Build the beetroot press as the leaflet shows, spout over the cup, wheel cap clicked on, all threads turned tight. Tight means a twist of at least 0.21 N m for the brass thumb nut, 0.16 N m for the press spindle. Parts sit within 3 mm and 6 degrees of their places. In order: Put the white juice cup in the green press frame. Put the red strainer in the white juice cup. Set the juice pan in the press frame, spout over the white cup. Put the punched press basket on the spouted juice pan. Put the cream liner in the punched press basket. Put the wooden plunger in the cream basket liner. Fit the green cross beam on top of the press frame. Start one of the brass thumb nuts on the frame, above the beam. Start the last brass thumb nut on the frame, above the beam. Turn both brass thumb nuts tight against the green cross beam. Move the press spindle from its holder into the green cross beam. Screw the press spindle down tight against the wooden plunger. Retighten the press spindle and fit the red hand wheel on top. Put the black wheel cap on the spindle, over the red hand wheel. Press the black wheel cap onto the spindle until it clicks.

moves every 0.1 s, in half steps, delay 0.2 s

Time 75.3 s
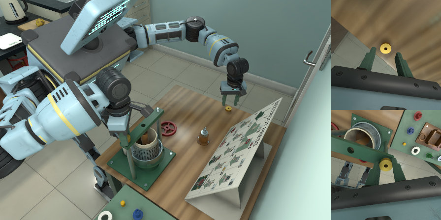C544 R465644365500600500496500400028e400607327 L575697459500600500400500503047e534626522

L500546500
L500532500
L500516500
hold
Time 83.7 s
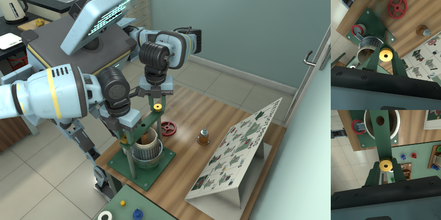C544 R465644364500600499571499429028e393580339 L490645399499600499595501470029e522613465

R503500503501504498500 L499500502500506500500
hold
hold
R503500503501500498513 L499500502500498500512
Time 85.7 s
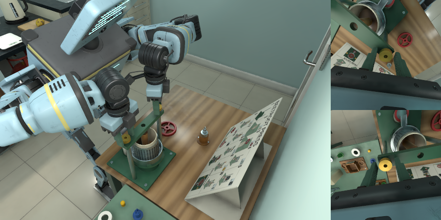C544 R465644365501600501525498597041e396597330 L489645399500600500478500598041e520600469

R500500500498390499500 L500498500500390500500
R500502500499394502500e508514497 L500500500500394500500
R500500500499394502500 L501500498500394500500
R500500500500390500500 L500500500500390500500
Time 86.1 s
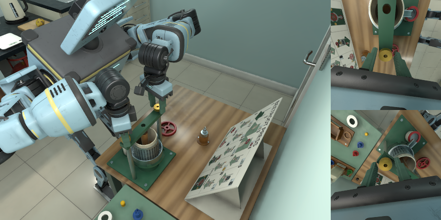C544 R465644365500600501454499589041e397601329 L490645399500600500419500558041e519595470

R500500500500388500500e506518496 L500500500500386500500e491476507
R501500498498386499500 L500500500500386500500
R500500500498386499500 L500500500500386500500e486470508
R500502500500386500500 L500500500500388500500
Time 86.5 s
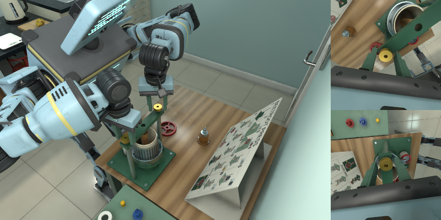C544 R466644365500600501401500514041e399605328 L490645399499600501406500466041e516590471

R500500500499386502500e509512499 L500500500500388500500
R500500500499386502500 L500500500500386500500e482470508
R500500500500386500500 L499500502500386500500
R500502500500386500500 L499500502500386500500e478466507
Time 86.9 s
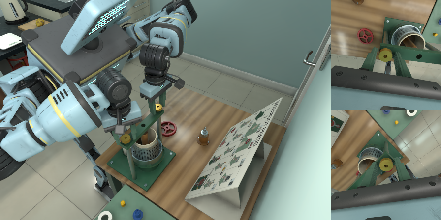C544 R466644365499600501419500442041e400608327 L490645399499600501454500411041e513584472

R500500500498386499500 L500500500500386500500
R499500502498388499500e504512500 L500498500500388500500e473466504
R500502500500416500500 L500500500500416500500
R500500500500462500500 L500500500498462499500
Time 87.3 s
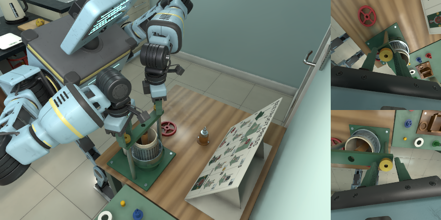C544 R465644365500600500491500400041e402612327 L490645399498600500538501408041e508577473

hold
hold
R500500500500502500460 L501498498500502500460
hold
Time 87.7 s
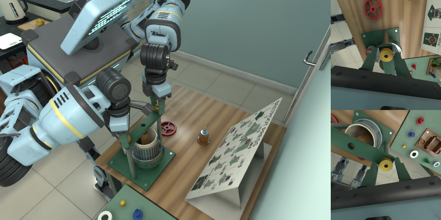C544 R466644365500600500508500400041e402612327 L490645399499600499553500415041e506575474

R500500500500500500500 L500500500
hold
hold
R500500500500530500500e492476503 L500502500500530500500
R500500500500576500500e487462506 L500502500500576500500
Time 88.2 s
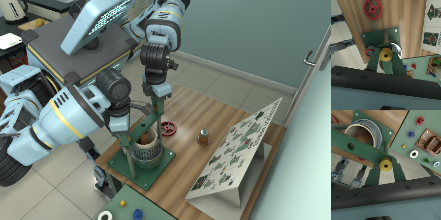C544 R465644365500600500508500400029e402612327 L490644399499600500553500415029e506575474

R500500500502606501500 L501502498500604500500
R500500500502612501500 L501502498500614500500
R500500500500614500500e492480503 L501502498500614500500
R500500500501614498500 L501502498500614500500
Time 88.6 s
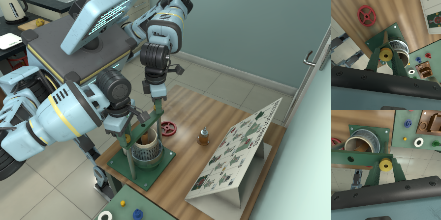C544 R465644365499600500442500419029e400607327 L490645399499600500486500401029e512582473

R500500500503614499500 L501502498500614500500e517530494
R498500499503614499500 L501502498500616500500
R498500499501612498500e490480505 L501502498500612500500
R498500499500606500500 L501502498500608500500
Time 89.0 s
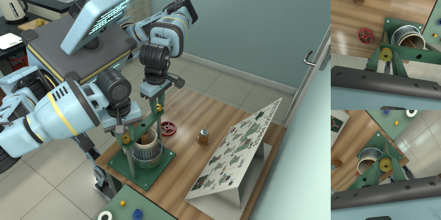C544 R465644364499600501402500481029e398603328 L490645399499600500422500438029e516589472

R498500499500606500500 L501502498500608500500e510524495
R497500501500610500500 L501502498500610500500
R497500501502612501500 L501502498500612500500
R497500501502614501500 L501502498498614499500e509526493
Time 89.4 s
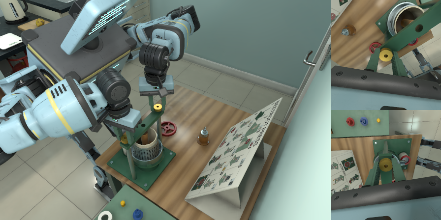C544 R465644364500600501420499560029e396599329 L490645399499600501401499515029e519595470

R497500501500614500500 L501502498498616499500
R499500502500614500500 L499502497500616500500e506520496
R499500502502614501500 L499502497500614500500
R499500502503614499500 L498502499498614499500
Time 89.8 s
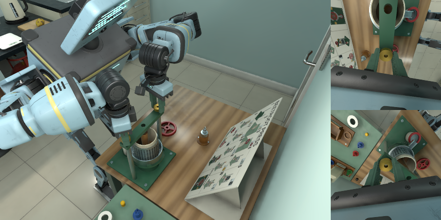C544 R465644365501600501504499600029e395596330 L490645399500600500457500590029e520600469

R499500502502614501500e492476510 L498502499498614499500e506520496
R499500502502614501500 L498502499500614500500
R499500502501614498500 L500502500500616500500e504520495
R501500503501612498500 L500502500500616500500
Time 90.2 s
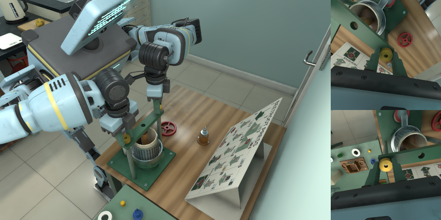C544 R465644365501600500572499570029e394591332 L490645399500600500531501595029e521605468

R501500503502612501500e497472514 L500502500500614500500e504518495
R501500503503614499500 L500502500500614500500
R501500503501614498500 L500502500500614500500
R501500503502614501500e497472518 L500502500500614500500e500516494
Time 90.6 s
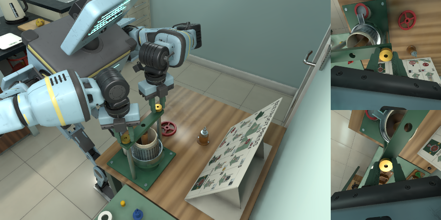C544 R465644365501600500600499491029e393586335 L490645399499600499593501538029e522609467

R501500503502592501500 L500502500500592500500
R501500503500546500500 L500502500500546500500
R501500503500512500500
hold
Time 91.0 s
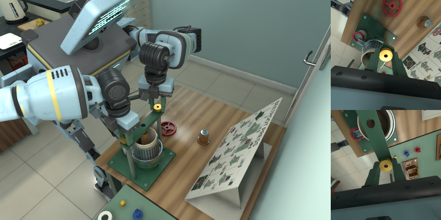C544 R465644364501600499567499426029e393581338 L490645399499600500594501465029e522612466

L500502500500500500500
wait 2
R501500503500500500512 L500502500500500500512
hold
L500502500500498500500
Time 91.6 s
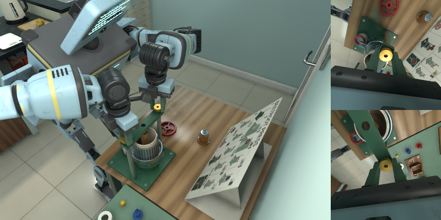C544 R465644364501600499566499425029e393581338 L490645399499600500593501464029e522612466

R500500500500498500500
R500500500500476500500e502524484 L500498500500478500500e499476508
R500500500500432500500e507548471 L500498500500432500500e497460514
R499500497500400500500 L500498500500398500500
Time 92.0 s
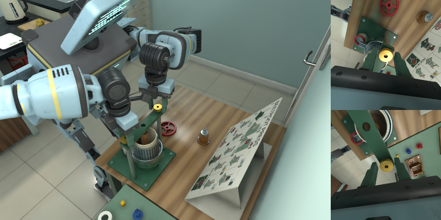C544 R466644365501600499568499427041e393583337 L489645399499600500594501466041e522610466

R499500497500388500500 L500500500500388500500e497478507
R500500500500386500500 L500500500500386500500
R499500502498386499500 L500500500500386500500e495476507
R500500500498386499500 L500500500500386500500
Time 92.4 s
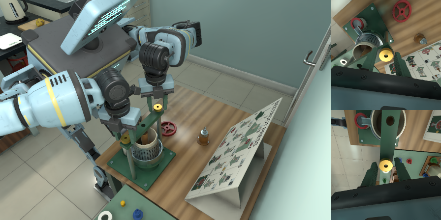C544 R465644365501600500600499492041e394591332 L490645399499600499592501539041e521604468

R498500499497386501500e505520493 L500500500500386500500e495476507
R498502499499386502500 L500500500500386500500
R500500500500386500500 L500498500500386500500e493478506
R501500498500388500500 L498500499500388500500
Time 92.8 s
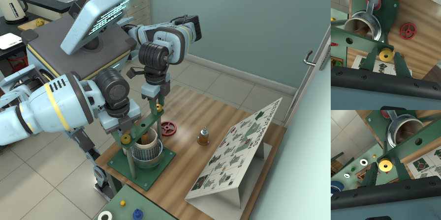C544 R465644365501600500562499579041e395596330 L490645399500600500519500598041e520599469

R501500498500394500500e504514495 L500500500500394500500
R500500500500394500500 L500500500500396500500
R500500500498390499500 L501500498500392500500
R500502500498388499500e506516496 L500500500500388500500
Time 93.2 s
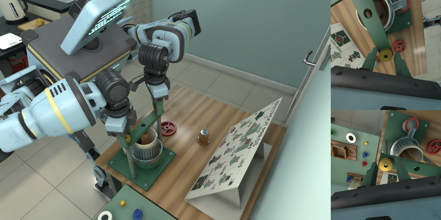C544 R465644365501600501484499599041e397600329 L490645399500600500440500580041e519595470

R500500500500388500500 L500500500500386500500
R500498500500386500500 L500500500500386500500e486470508
R500500500499386502500 L500500500500386500500
R500502500497386501500e510514497 L500498500500386500500e484470507
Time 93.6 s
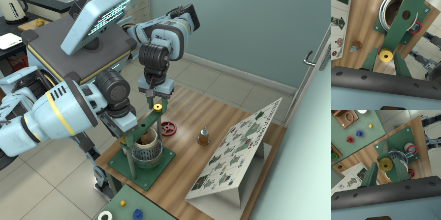C544 R465644365500600501421499561041e398604328 L490645399499600501402499518041e516590471

R500502500498386499500 L500500500500386500500
R500500500500386500500 L500500500500386500500e481468505
R500500500499388502500 L500500500500386500500
R502500501500388500500e507512498 L500498500500388500500e478468507
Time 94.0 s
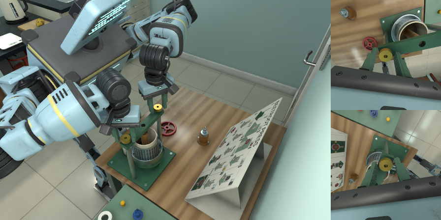C544 R465644365500600501402500479041e400608327 L490645399499600501423500436041e512583472

R502500501500386500500 L500500500500388500500
R500500500500386500500 L500500500498386499500e472466506
R500502500499386502500 L500500500498386499500
R500500500498400499500e504508500 L499498502500400500500e471470504
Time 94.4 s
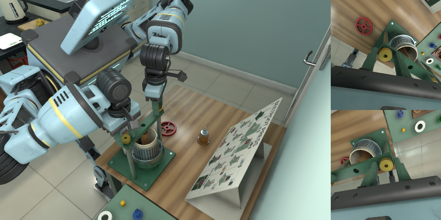C544 R465644365500600501452500412041e402612327 L490645399499600500498500400041e507576473

R500500500498444499500 L500500500500444500500
R498498499500482500500 L500500500500484500500
R500500500
hold
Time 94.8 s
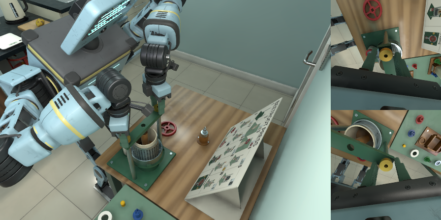C544 R465644365500600500508500400041e402613327 L490645399499600500553500415041e503572474

hold
R500500500500502500460 L500500500500500500460
hold
hold
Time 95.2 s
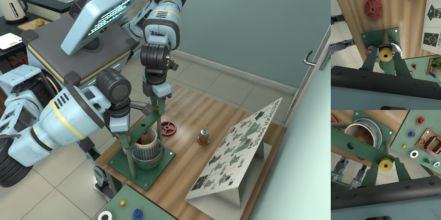C544 R465645365500600500508500400040e402613327 L490645399499600500553500415041e503572474

hold
L500500500500502500500
R500500500500534500500e492476503 L500500500500534500500e530530499
R502500501500580500500 L500500500500580500500
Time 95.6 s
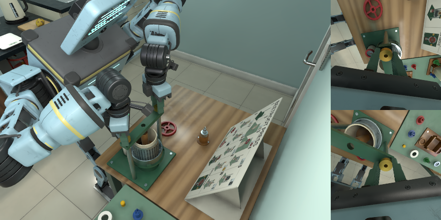C544 R465645365500600500508500400029e402613327 L490645399499600500553501415028e503572474

R500500500500606500500e490472505 L500500500499608502500
R500500500500614500500 L500500500499614502500
R500500500500614500500 L500500500500614500500
R500500500501614498500e493484502 L500500500500614500500e522532493
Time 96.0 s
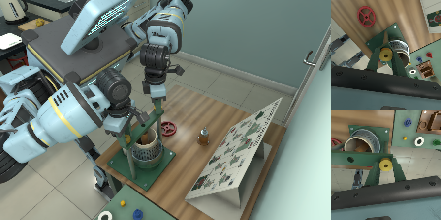C544 R465645365499600500440500420029e400607327 L490645399499600500483500401028e512582473

R500500500501614498500 L500500500500612500500
R500500500502614501500e490482503 L500500500500612500500e514528492
R500500500503614499500 L500500500500614500500
R498500499501614498500 L500500500500614500500e511524494
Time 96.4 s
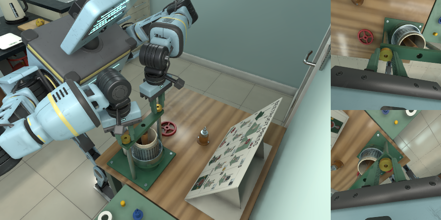C544 R465645365499600501400499494029e398604328 L490645399499600500414499448028e516589472

R498500499500610500500 L500500500500612500500
R498500499500606500500 L500500500500606500500
R497500501500606500500 L500500500500606500500e507522492
R497500501500610500500 L498500499500610500500
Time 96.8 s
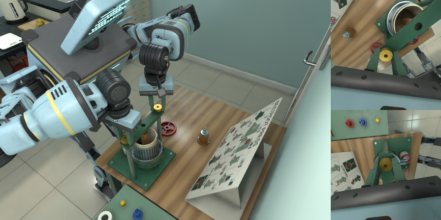C544 R465645365500600501429499570029e397601329 L490645399499600500404499530028e519595470

R497500501500614500500 L498500499500612500500e507522494
R497500501502614501500 L498500499500614500500
R499500502502614501500 L498500499500614500500e505520493
R499500502502614501500 L498500499500614500500
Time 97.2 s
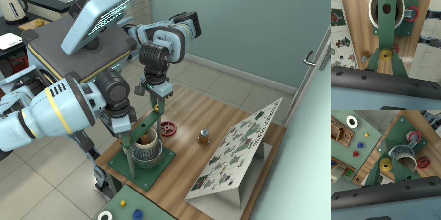C544 R465645365501600501506499600029e395597330 L490645399499600500459500591028e520600469

R499500502502614501500e494474510 L498500499500614500500
R499500502502614501500 L498500499500614500500
R499500502501614498500 L498500499500614500500e502516494
R499500502501614498500 L498500499500614500500
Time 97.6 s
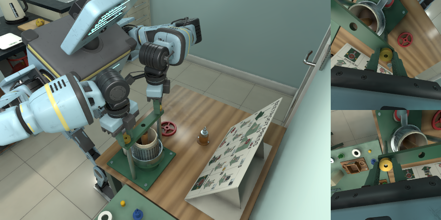C544 R465645365501600500580499560029e394592332 L490645399499600500543500590028e522605468

R499500502503614499500e495476513 L500500500500614500500
R501500503503612499500 L500500500500614500500
R501500503503612499500 L500500500500614500500e503512499
R501500503501614498500 L500500500500614500500
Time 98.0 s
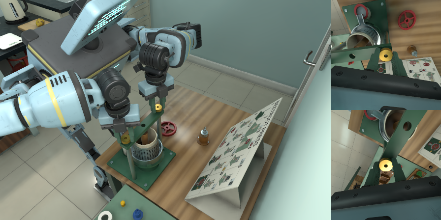C544 R465645364501600500598499478029e393587334 L490645399499600500597501526028e522610466

R501500503500588500500 L500500500500588500500
R501500503500542500500 L500500500500542500500
L500500500500512500500
hold
